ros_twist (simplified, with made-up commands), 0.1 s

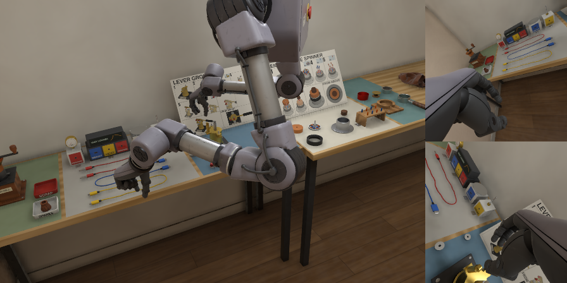R 373 -330 971, -6 -12 -99, 93 -36 -2, 35, tips 15 22 124, 23 71 125, 5 72 125, -11 40 66, -27 38 59. L 330 300 1030, 0 0 -100, -94 34 0, 14, tips 15 -26 124, 22 -66 126, 5 -44 74, -11 -40 66, -27 -38 59. Base. Camera -176 995 1669, 31 -80 -51, -95 -31 -8

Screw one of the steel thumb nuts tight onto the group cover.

right_twist: {linear: {x: 0.149, y: 0.008, z: -0.199}, angular: {x: 0.24, y: -0.01, z: 1.01}}
right_gripper: {position: 0.035}
right_thumb: {thumb_x: 0.000, thumb_y: 0.000, thumb_z: 0.000}
right_index: {index_x: 0.000, index_y: 0.000, index_z: 0.000}
right_middle: {middle_x: 0.000, middle_y: 0.000, middle_z: 0.000}
right_ring: {ring_x: 0.000, ring_y: 0.000, ring_z: 0.000}
right_little: {little_x: 0.000, little_y: 0.000, little_z: 0.000}
left_twist: {linear: {x: 0.000, y: 0.000, z: 0.000}, angular: {x: 0.00, y: 0.00, z: 0.00}}
left_gripper: {position: 0.014}
left_thumb: {thumb_x: 0.000, thumb_y: 0.000, thumb_z: 0.000}
left_index: {index_x: 0.000, index_y: 0.000, index_z: 0.000}
left_middle: {middle_x: 0.000, middle_y: 0.000, middle_z: 0.000}
left_ring: {ring_x: 0.000, ring_y: 0.000, ring_z: 0.000}
left_little: {little_x: 0.000, little_y: 0.000, little_z: 0.000}
cmd_vel: {linear: {x: 0.000, y: 0.000}, angular: {z: 0.00}}
